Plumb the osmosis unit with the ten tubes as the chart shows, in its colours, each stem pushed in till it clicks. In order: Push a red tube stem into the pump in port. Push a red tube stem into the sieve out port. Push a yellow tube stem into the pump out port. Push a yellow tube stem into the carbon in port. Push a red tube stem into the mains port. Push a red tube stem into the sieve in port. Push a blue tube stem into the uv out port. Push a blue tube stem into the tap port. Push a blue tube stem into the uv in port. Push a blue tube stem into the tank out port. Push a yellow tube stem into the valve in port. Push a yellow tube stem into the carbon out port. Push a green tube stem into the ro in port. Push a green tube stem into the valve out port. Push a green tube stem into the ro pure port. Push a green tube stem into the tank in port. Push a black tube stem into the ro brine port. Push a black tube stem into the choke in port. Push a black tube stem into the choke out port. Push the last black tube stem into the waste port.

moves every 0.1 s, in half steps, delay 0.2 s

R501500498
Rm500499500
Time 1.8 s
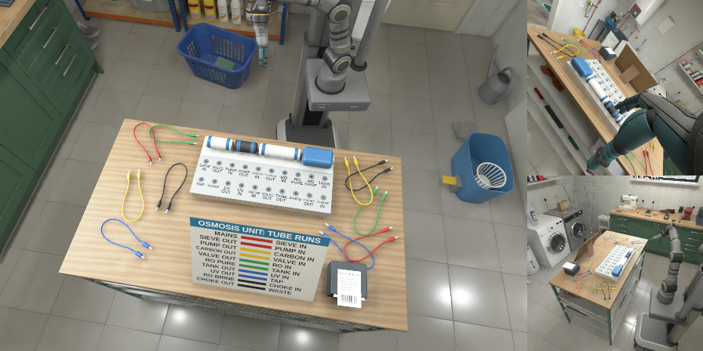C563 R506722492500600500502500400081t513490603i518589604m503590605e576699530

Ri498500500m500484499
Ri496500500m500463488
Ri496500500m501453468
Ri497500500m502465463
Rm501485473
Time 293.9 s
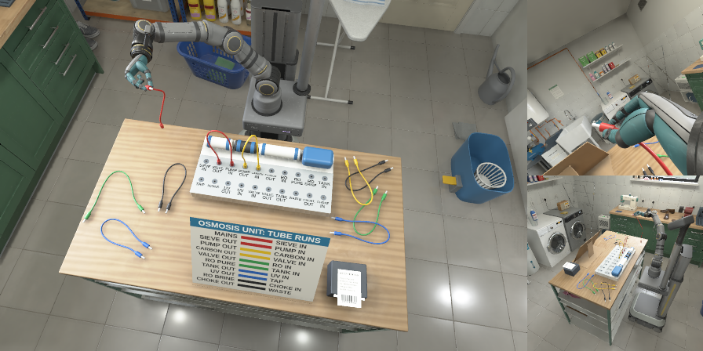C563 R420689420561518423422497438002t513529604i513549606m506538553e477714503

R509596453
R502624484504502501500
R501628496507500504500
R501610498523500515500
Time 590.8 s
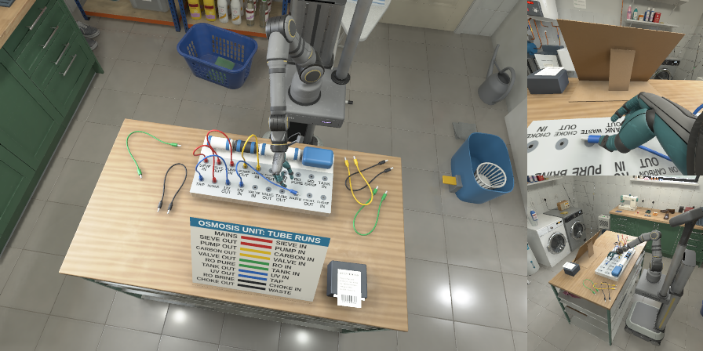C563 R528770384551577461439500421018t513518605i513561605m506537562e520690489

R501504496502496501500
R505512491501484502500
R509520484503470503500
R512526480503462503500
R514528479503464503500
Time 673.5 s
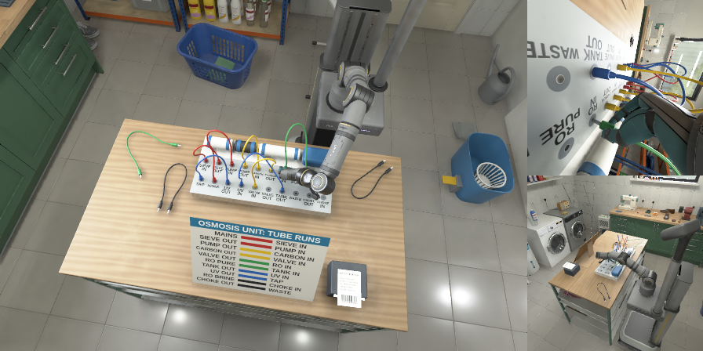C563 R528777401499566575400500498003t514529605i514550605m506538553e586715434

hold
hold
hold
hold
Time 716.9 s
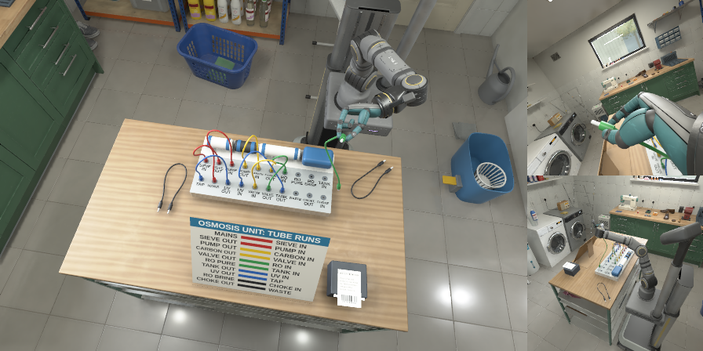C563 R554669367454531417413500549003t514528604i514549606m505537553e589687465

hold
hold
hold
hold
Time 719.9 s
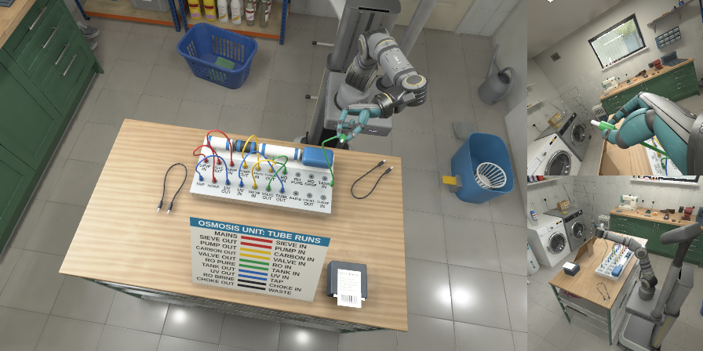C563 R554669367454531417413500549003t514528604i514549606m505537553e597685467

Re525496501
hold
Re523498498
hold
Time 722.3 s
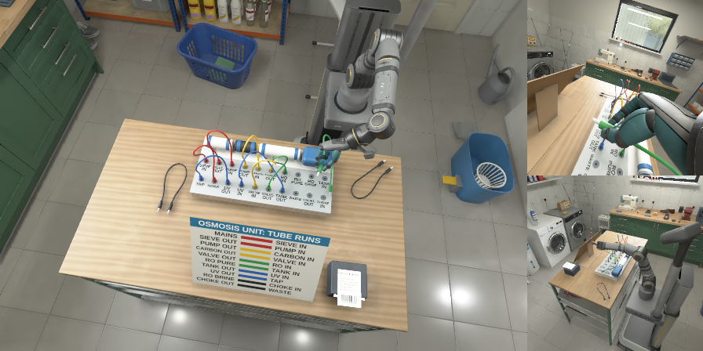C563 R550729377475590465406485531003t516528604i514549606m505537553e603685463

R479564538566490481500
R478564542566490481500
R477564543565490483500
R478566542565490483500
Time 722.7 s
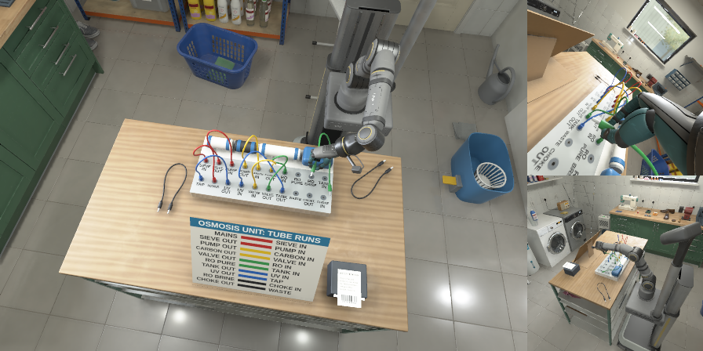C563 R547741384486599503403486519003t515528604i513549606m505537553e600690455

R478568540565490483500
R479572536565490483500t499511496
R482576532565490483500
R486578527563490485500
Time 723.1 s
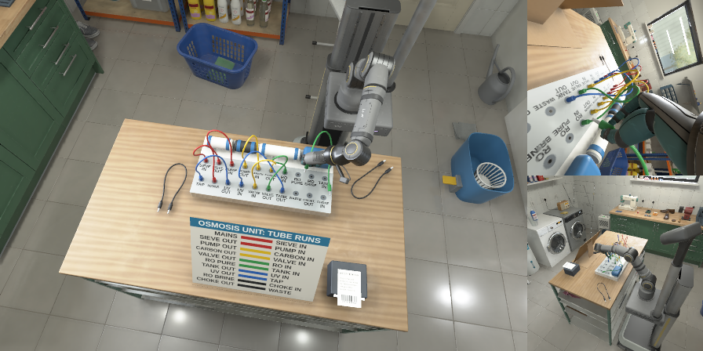C563 R543752393495591541401491508003t516528604i513549606m505537553e597697446

R490578520552492486500
R492574512538494490500
R496564507
R497552503509498498500
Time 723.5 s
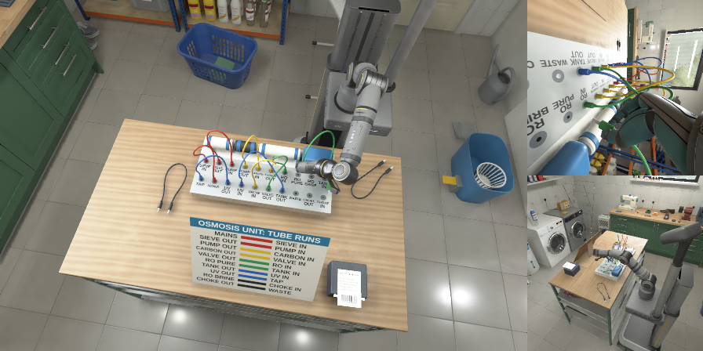C563 R541765398499571570400499500003t515528604i513549606m505537553e594708437

R499530502
R500514500
hold
hold
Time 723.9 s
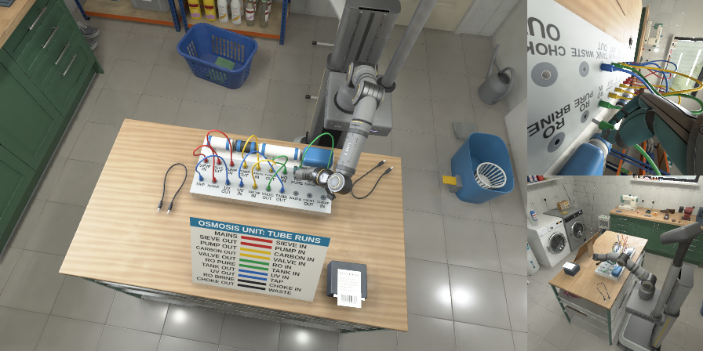C563 R541774399499566575400500499003t515528604i513549606m505537553e593712435

hold
hold
Rt498511496
hold
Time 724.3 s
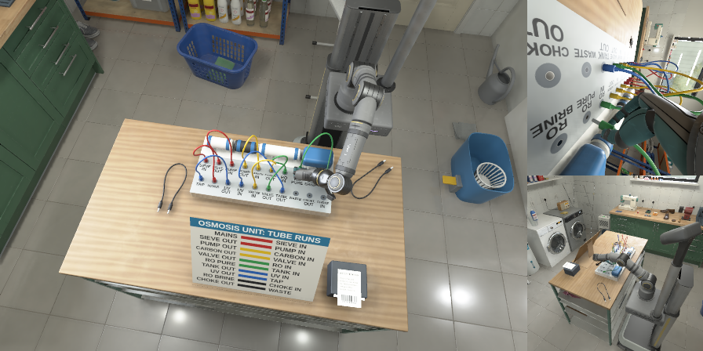C563 R541774399499567575400500499003t515528604i513549606m505537553e593712435

R500502500
R499506498
R499508498
R499508498
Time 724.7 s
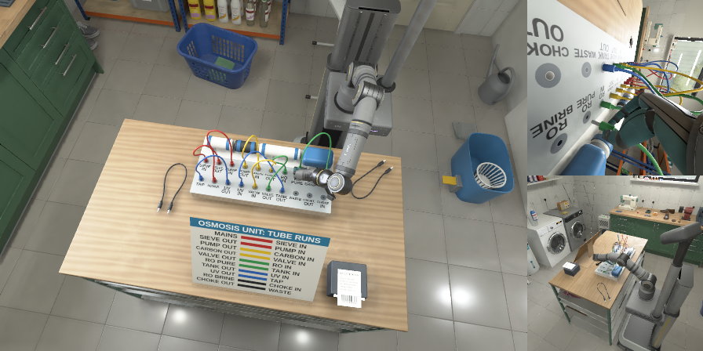C563 R541774399499567574400500499003t513528604i513549606m505537553e593712435

R500506500
R499504502
R499504502
R498506501
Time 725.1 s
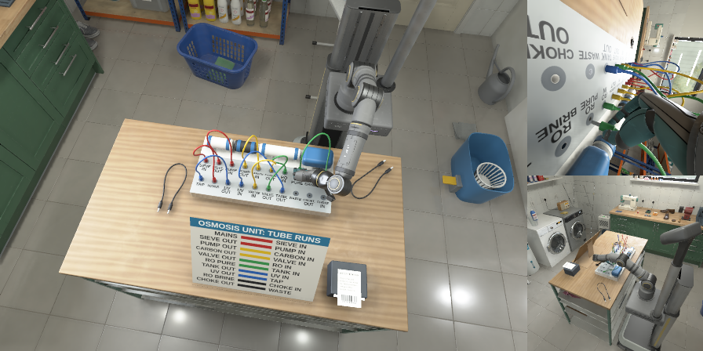C563 R541776399499567575400500499003t513528604i513549606m505537553e593713435

R498506501
R498506501
hold
R499504502t501511497
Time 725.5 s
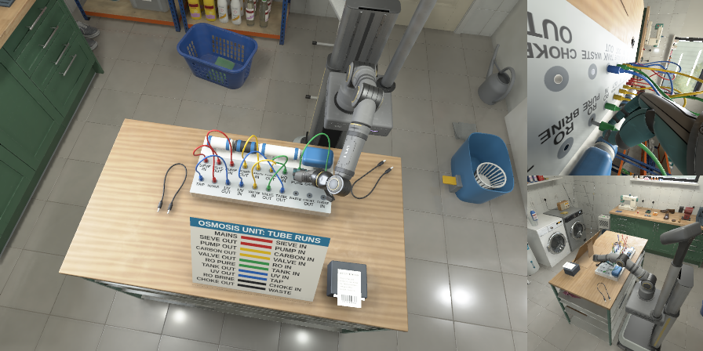C563 R541777399499567574400500499003t513528604i513549606m505537553e593713434

R499504502
hold
Rt502514496i502487495
Rt503516495i503484494
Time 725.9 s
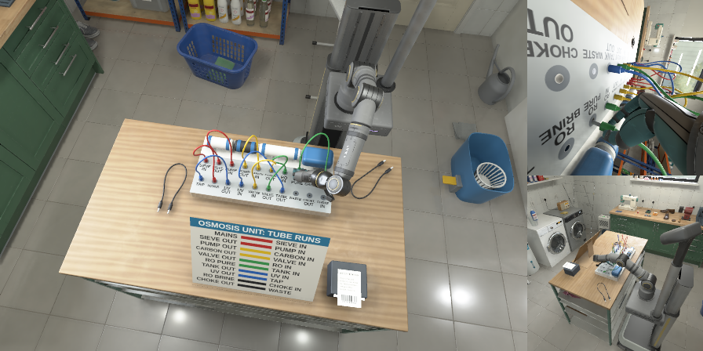C563 R541777399499567574400500499003t512528604i513549606m505537553e593714434

Rt503518494i503482493
Rt504520492i503480491
Rt504521491i503477489
Rt504522491
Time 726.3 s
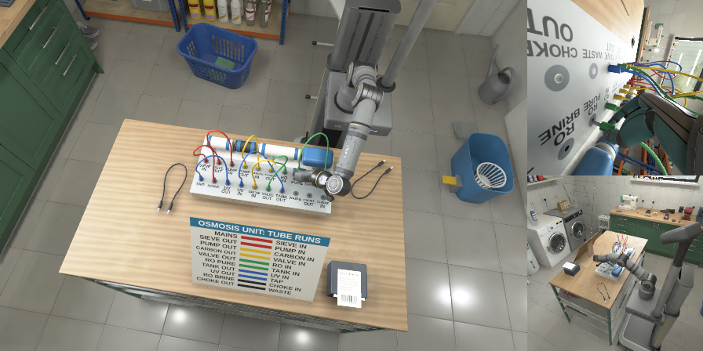C563 R541777399499567574400500499002t512529604i514549606m505537553e593714434

hold
R500502500
R500496500
R500494500
R499494498
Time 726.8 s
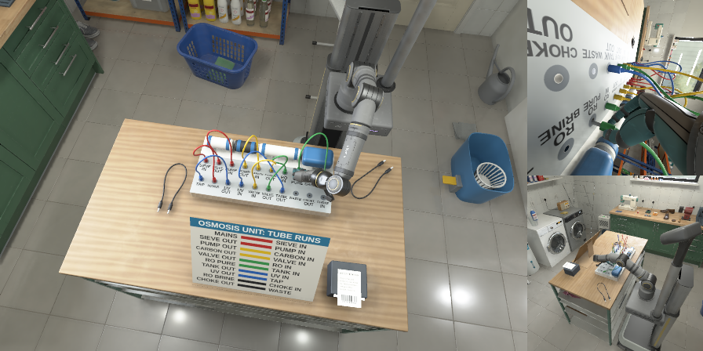C563 R541777399499567574400500499002t512529604i515549606m505537553e593714434

R496496499t504516494i502483493
R494500498t503510497i500489496m500501499
hold
R498504499
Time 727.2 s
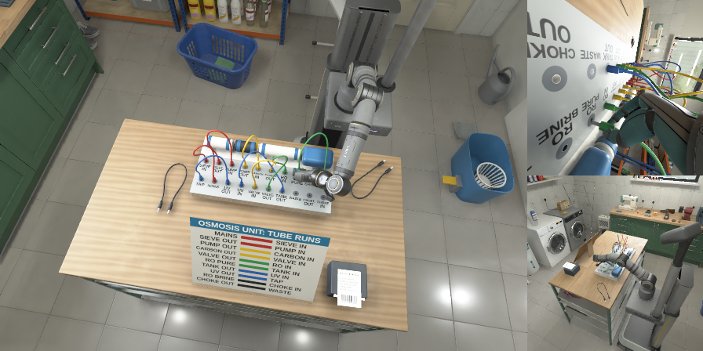C563 R540776399499567574400500499002t514529604i517549606m505537553e593714434

R500504500
R500508500
hold
Rt501514495i502487495m500500501
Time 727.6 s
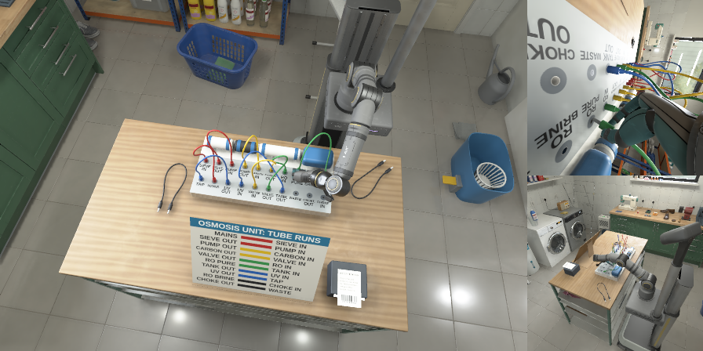C563 R540777399499567574400500499003t515528604i513549606m505538552e593714434

Rt502516494i503485494
Rt502518493i503482493
Rt503519492i504480491
Rt502521491i504478490
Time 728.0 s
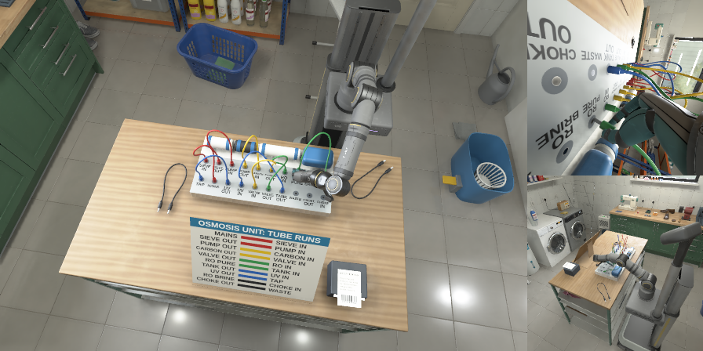C563 R540777399499567574400500499003t514528604i513549606m505538553e593714434

R500502500t503522491i505477489
R500498500
R500494500502500499500t502522491
R502492499508500500500
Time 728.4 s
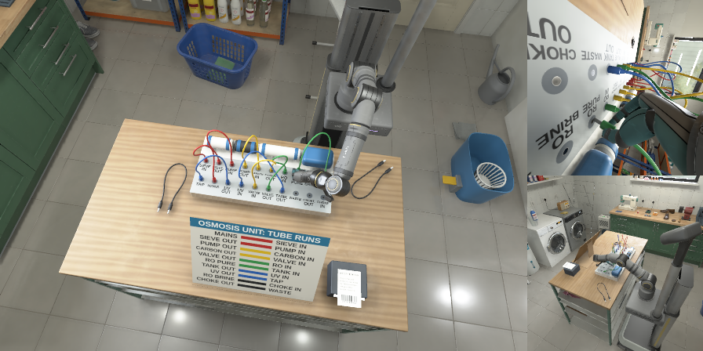C563 R540777399499567574400500499002t514529604i513549606m505538553e593714434

R502492499515500500500t501519493i504480492
R504496499516500501500t500512496i502487495
R502498501515500500500t500510497i502489496
R502500501
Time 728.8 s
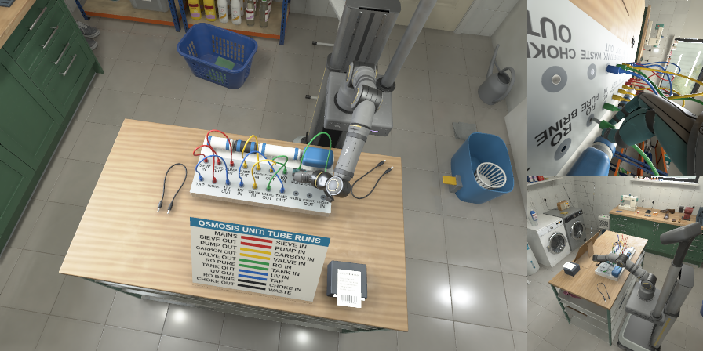C563 R541776399499563578400500499002t515529604i513549606m505538553e593717433

hold
Rt499511496
hold
hold
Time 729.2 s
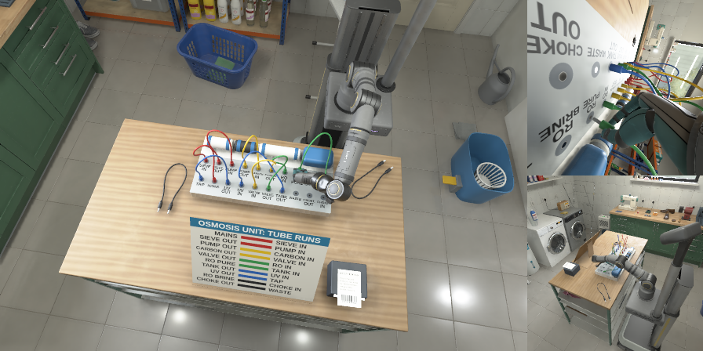C563 R541776399499559581400500499003t515528604i513549606m505538553e593718432

hold
hold
R498500501
hold
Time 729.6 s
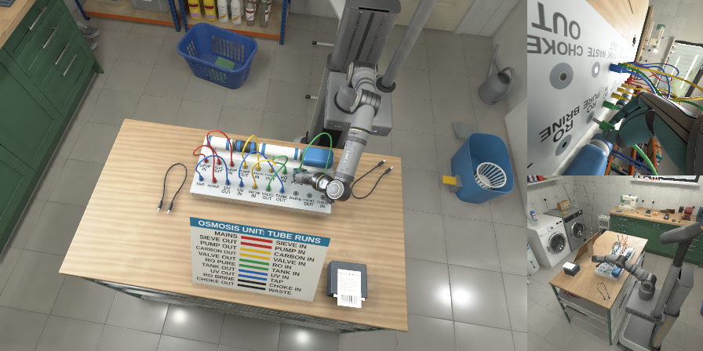C563 R541776399499559581400500499003t514528604i513549606m505538553e593718432

hold
R500502500
R500504500
R500506500
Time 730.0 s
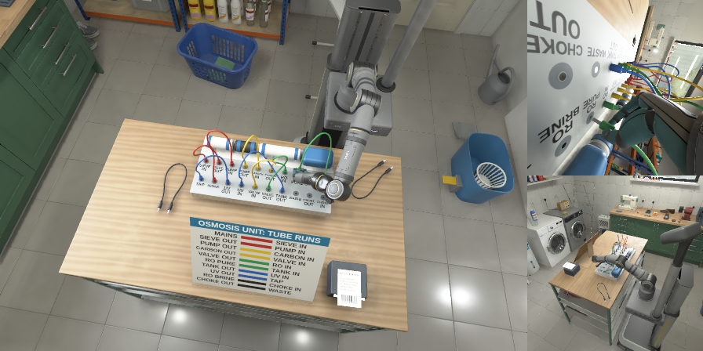C563 R541776399499559581400500499003t514528604i513549606m505538553e593718432

R498506499
R498506499
hold
R500504500
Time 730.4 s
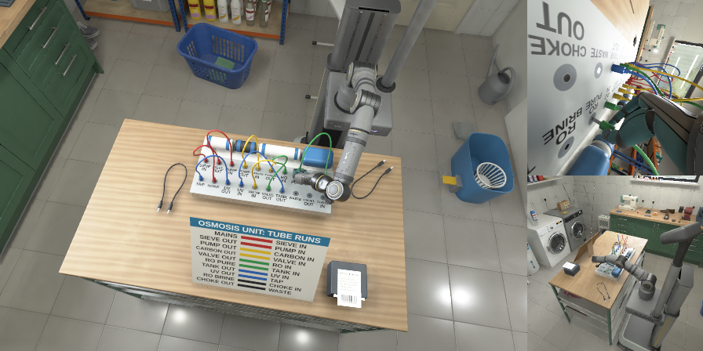C563 R541777399499559581400500499003t514528604i513549606m505538553e593719432

R500504500
hold
hold
hold
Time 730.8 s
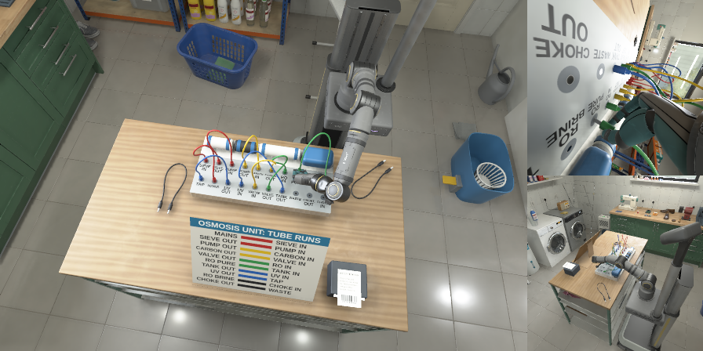C563 R541778399499559581400500499003t514528604i513549606m505538553e592719432

hold
R498500499477500500500t500513496i502487496
R496500499457500498500t500514496i502486495
R498500499457500498500
